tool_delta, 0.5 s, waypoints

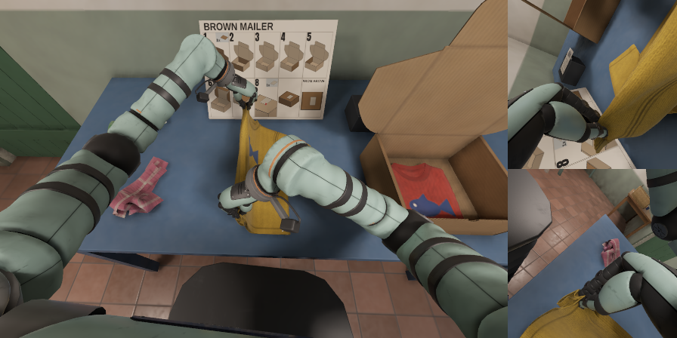R -41 441 161, 1 100 0, -100 1 4, 0, tips 10 32 105, 18 39 105, 4 42 105. L -28 439 499, 1 97 26, -100 0 3, 0, tips 13 -32 106, 18 -45 106, 3 -41 106. Base. Head 6 52. Camera 566, -1 85 53, 100 1 0

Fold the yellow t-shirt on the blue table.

R500533523500500500500t508540476i496476484m500487492 L506533523500500500500t505459475i497528484m502514491 B500500500
